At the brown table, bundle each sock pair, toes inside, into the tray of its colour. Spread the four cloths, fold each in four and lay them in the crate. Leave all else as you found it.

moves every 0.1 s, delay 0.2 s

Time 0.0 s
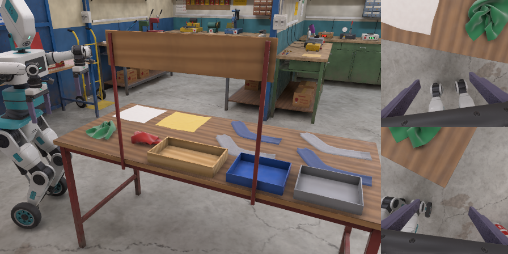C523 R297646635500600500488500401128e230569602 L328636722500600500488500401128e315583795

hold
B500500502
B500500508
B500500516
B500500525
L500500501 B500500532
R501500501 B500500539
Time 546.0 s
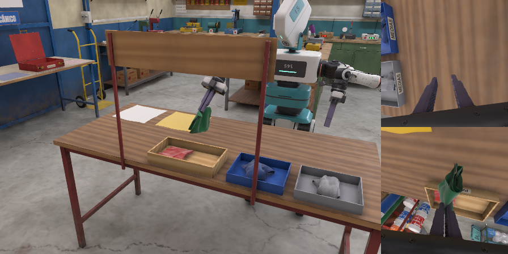C523 R512632618451577458580520444004e534596719 L672647600476594476538532587037e759601633

R484500523500504500500 L502500500 B500500522
R482500524500505500500 L502500500 B500500523
R482501524500505500500 L501500500500499500500 B500500523
R482501524500505500500 L501500500 B500500524
R481500525501505500500 B500500524
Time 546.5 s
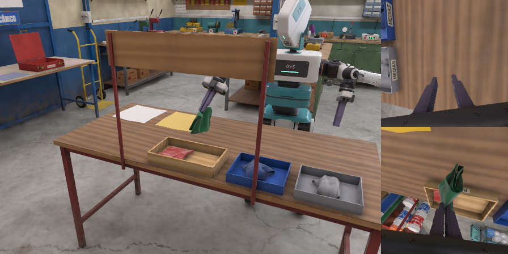C523 R512632618451577458580521444004e531596718 L685647601478594474530532590037e768601642

R481500525501505500500 L501500500 B500500524
R481500526500505500500 B500500523
R480500526500505500500 B500500523
R480500526500505500500 B500500523
R481500525500505500500 B500500523
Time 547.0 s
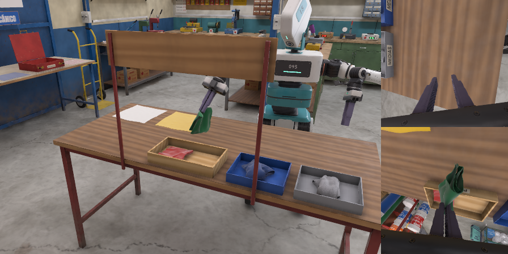C523 R512632618451577458580521444004e529596717 L697647604481594472521532592037e776601653

R482500524500504500500 L499500500 B500500522
R482500524501504500500 B500500521
R482500524501505500500 L498500500 B500500520
R483500523500505500500 L498500499500501500500 B500500520
R483500522500504500500 B500500519
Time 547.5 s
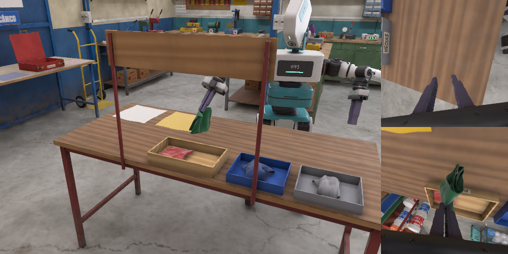C523 R512632618451577459580521444004e527596717 L708647607483594470513532594037e783601662

R484500521500504500500 L499500499 B500500517
R485500520500504500500 L497500499 B500500515
R486500519500503500500 L497500499 B500500514
R487500517501503500500 L498500499500501500500 B500500513
R489500515501503500500 L498500499 B500500512
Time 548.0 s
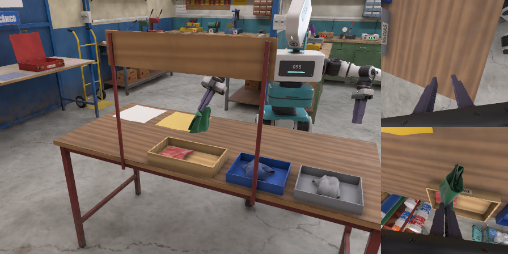C523 R511632620450576459579521443004e526595719 L715647610485594469508532594037e787601670

R490500514500503500500 L497500499 B500500511
R490500513500503500500 L497500499 B500500509
R491500511500502500500 L497500499500501500500 B500500507
R493500510500502500500 L497500498 B500500505
R495500508 L496500498500501500500
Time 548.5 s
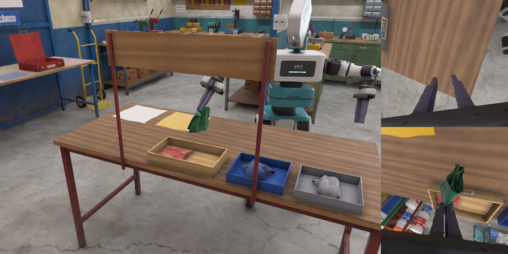C523 R509632622450577460579521442004e526595720 L719647612486594469505532595037e788601674

R496500506 L496500499 B500500501
R496500505500501500500 L497500499500501500500
L498500499
R499500502 L498500499
hold
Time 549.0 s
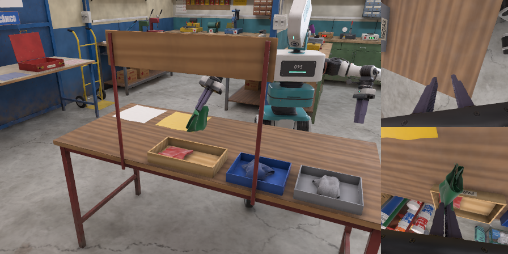C523 R508632624449577460578521441004e526594723 L718647611485594469506532595037e788602674

hold
hold
R500500500
hold
hold
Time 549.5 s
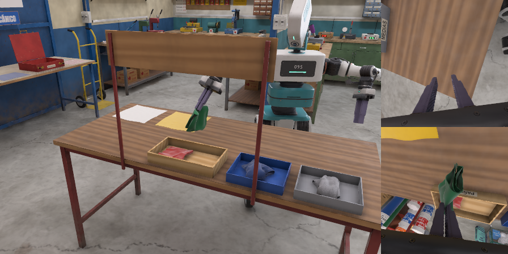C523 R507632624449577461578521441004e526594723 L718647611485594469506532594037e788602673

R498500496
R495500492501499501500
R491500487501497502500
R488499483501496502500
R486499480502496502500
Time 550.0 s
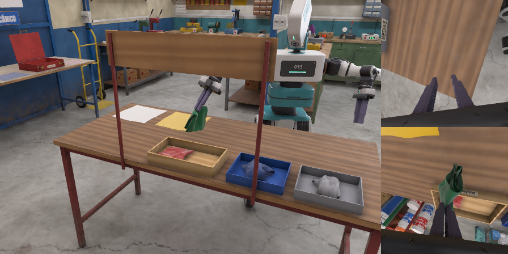C523 R506632622449577461578522442004e526594722 L718647611485594469506532594037e788602673

R484499478501496503500
R484499477501496503500
R483500477502495503500
R483499477502495503500
R483499478501495504500
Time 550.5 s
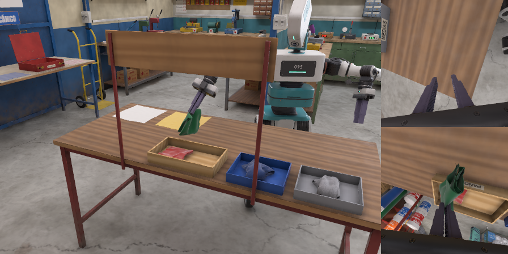C523 R497631610449576459582527449004e527595713 L718647611485594469506532594037e788602673

R482499479501496504500
R482499479501496503500
R482500478501496503500
R481501479501498504500
R481503480501499505500
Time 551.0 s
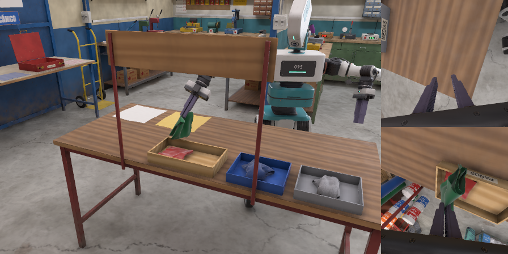C523 R487631598449575458584534457004e530596701 L718647611485594469506532594037e788602673

R481504480501499506500
R482505483501500505500
R484505486500500504500
R488504489500500503500e508495487
R491503492500500503500e505491490
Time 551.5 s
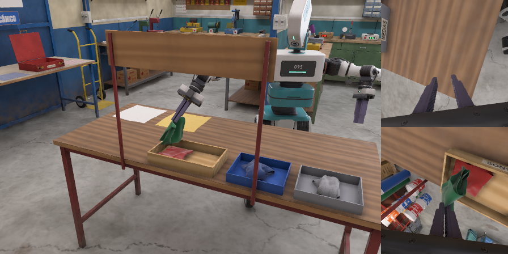C523 R477634588444572459582541460004e536597688 L718647611485594469506532594037e788602673

R495500496
hold
hold
hold
hold
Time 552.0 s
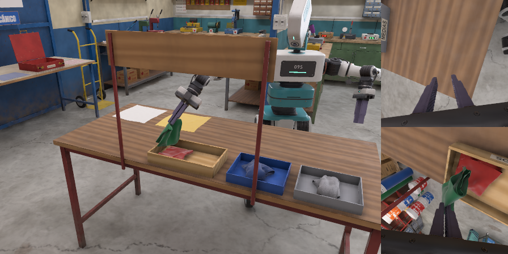C523 R474635585442570459581544460004e538595684 L718647611485594469506532594037e788602673

hold
hold
hold
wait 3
R500504500501500501500
R500508500501500502500
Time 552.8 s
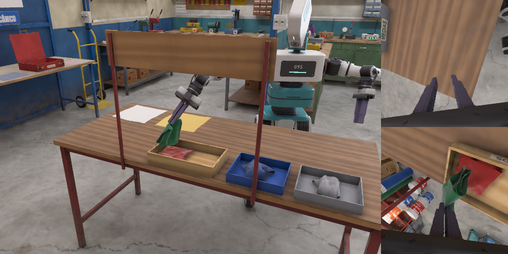C523 R474635585441570459581544460004e538595684 L718647611485594469506532594037e788602673

R499511500501500503500
R497513501502500504500
R496511501503500505500
R493508502502500506500
R486505506501499506500
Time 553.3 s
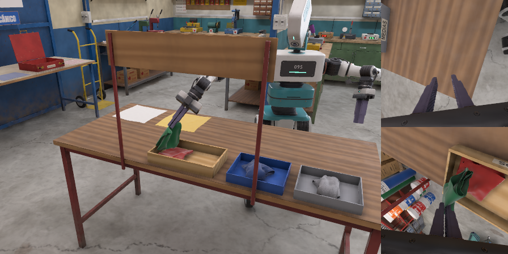C523 R473640586438568461578549462004e538597684 L718647611485594469506532594037e788602673

R482504509502499505500
R489507505
R501511499500500501500
R509512496
R512512495500500499500
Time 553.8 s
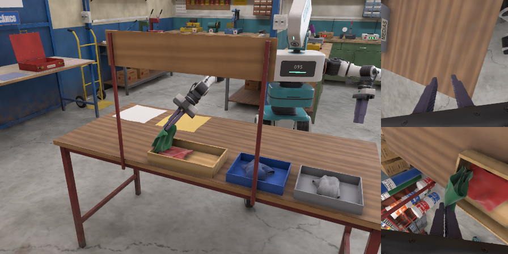C523 R467644588433564462574557464004e538599684 L718647611485594469506532594037e788602673

R514511493500501497500
R515511493500501497500
R515512494500500498500
R514513494500500498500
R513513495500501497500
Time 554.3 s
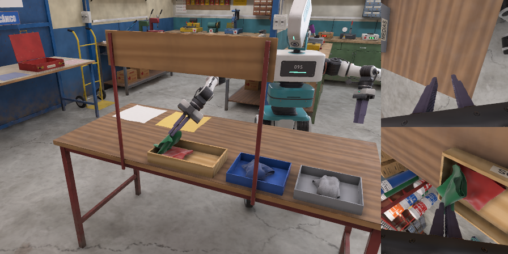C523 R474651585434566462575554463004e540601682 L718647611485594469506532595037e788602673

R512513495499501497500
R512514494499500497500
R512514495500500498500
R512514495500501498500
R512514495500500498500
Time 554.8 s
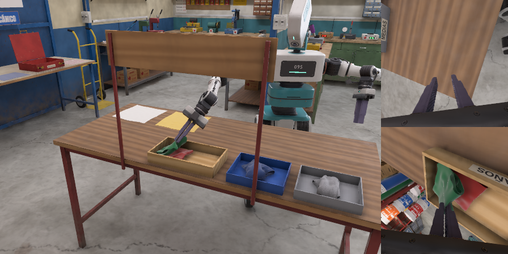C523 R481658582438568462578550462004e542604680 L718647611485594469506532594037e788602673

R512515495500500498500
R511515496500501498500
R510513495
R508511496501500499500
R506509497501500499500
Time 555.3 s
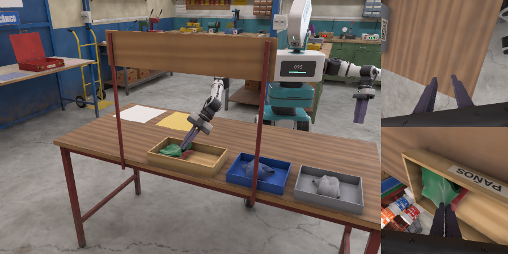C523 R487666579439570463579547461004e545607677 L718647611485594469506532594037e788602673

R504506498
hold
R501500500
hold
R500500500
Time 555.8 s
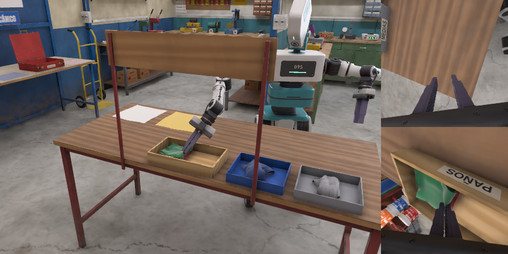C523 R490670578440571464579547461004e547609674 L718647611485594469506532594037e788602673

R500500500501500500517
R502499499
R503498498500500500519
R503497498
R503497499500500500503
R503497499
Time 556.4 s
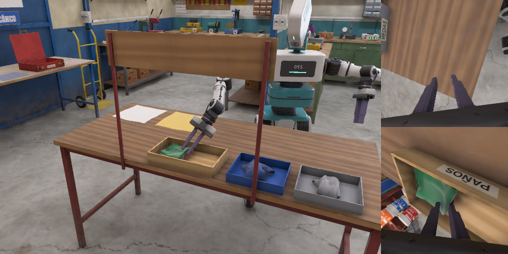C523 R491669577440572464579547461023e548608674 L718647611485594469506532594037e788602673

R503497499
R506496498
R508493497
R511489496
R513486497500501499500
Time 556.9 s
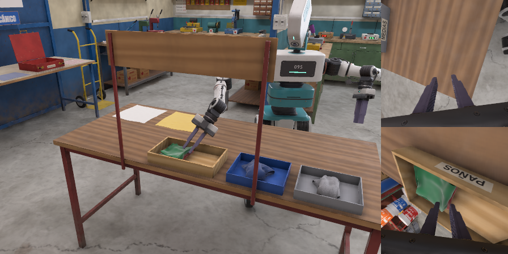C523 R493667576440572464579547461026e548608673 L718647611485594469506532594037e788602673

R512484499499501497500
R509484501498502495503
R506485504496503492500
R506485506495504488506
R505486508495505487500
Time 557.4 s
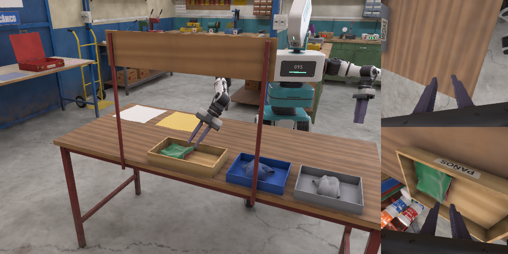C523 R499659575443574464581542458026e547605674 L718647611485594469506532594037e788602673

R505487508495504487500e489491512
R505487509494504487500
R504488511494505487504
R504489513495505487500
R503490514495504487500
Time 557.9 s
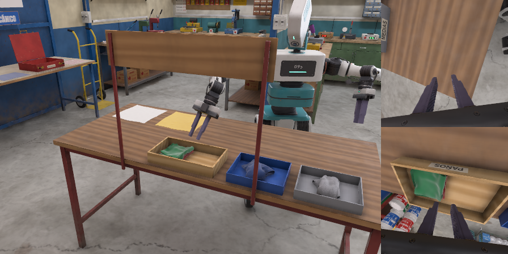C523 R502651580459581459584516448036e540600681 L718647611485594469506532594037e788602673

R501491514495504488500
R500493513496503490503
R500495510497502492500
R500497507498502494500
R500499504
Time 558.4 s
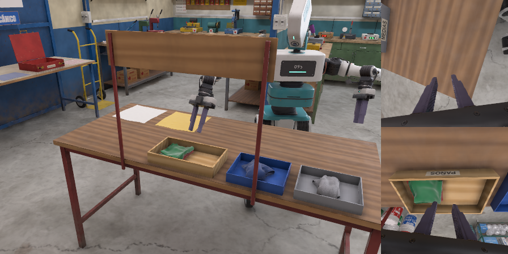C523 R503646588474585454581493441039e534599691 L718647611485594469506532594037e788602673

hold
hold
hold
R504499503500502499500 L500500500500499500500
R510498506500504497500 L500500499501498501500
R516496509500506495500 L500500499501497501500
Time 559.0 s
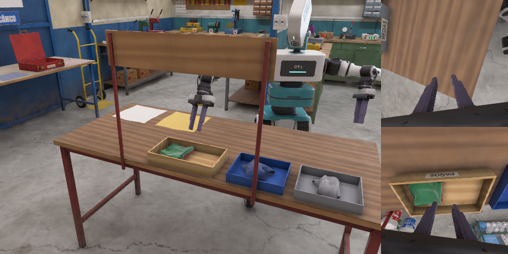C523 R503645589476585453579489440039e533599694 L718647611485594469506532594037e788602673

R521495511500508493500 L501499498501497501500
R527495513500510491500 L501499498501496502500
R531494515499512490500 L501499498501495502500
R533493515499512490500 L501500498501495502500
R533494514500512490500 L501500498502494502500
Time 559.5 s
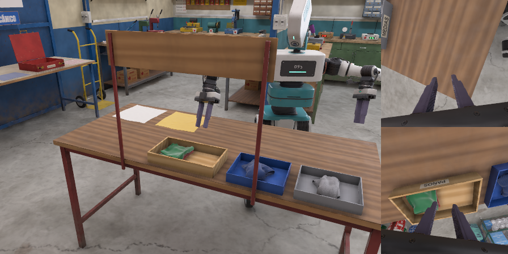C523 R513643594479587455569481430039e531599698 L718647610485594470500530595037e787602673

R534496513500512490500 L501500498502494502500
R534496513500512490500 L500499498501495502500
R535497512500512490500 L500499498501495502500
R536498511500512490500e499497502 L501500498502495502500
R537499510500511490500 L501500498502495502500
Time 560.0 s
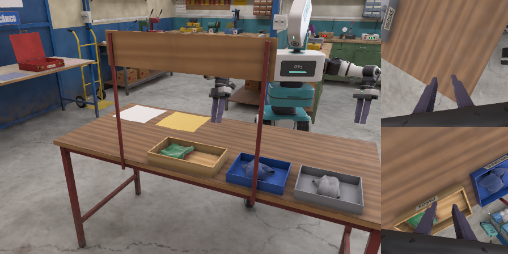C523 R532640602485589458546468417039e530598702 L718646609484594471489528595037e787602672

R537499510500511490500 L500499499501495502500
R537500509501511492500 L500499499501496501500
R538500508502511493500 L501500498501497501500
R539500508503511494500 L501500498501497501500
R539501508503511494500 L501500499501496501500
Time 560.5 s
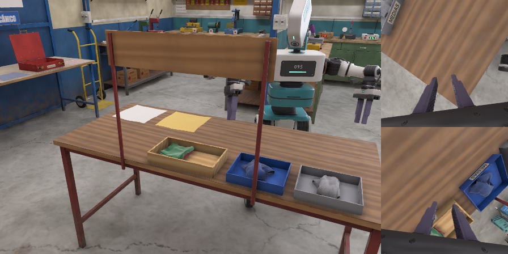C523 R552639607492591460521462410039e530598701 L719646608484595472479524595037e786602672

R539501507503511494500 L500499498501496501500
R540501507503510494500 L501499498501497501500
R542501506502510494500e512499478 L501500499501497501500
R543501505502511494500 L501500499501496501500
R543501505503511493500 L500499498501497502500
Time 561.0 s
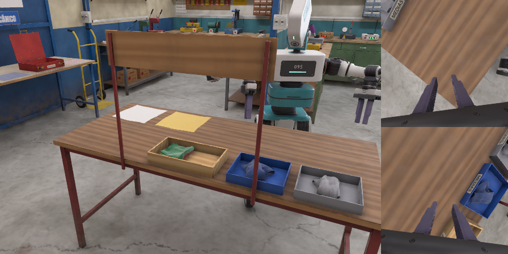C523 R574640611494594465497465406039e534600691 L719646607484595473472522594037e786602671

R544503504503510493500 L500499498500497502500
R544503503502510494500 L501500499501497501500
R545503503502511494500 L501500499501497501500
R546503502503511494500 L500500499501496501500
R546504502503511494500 L500500499501496501500
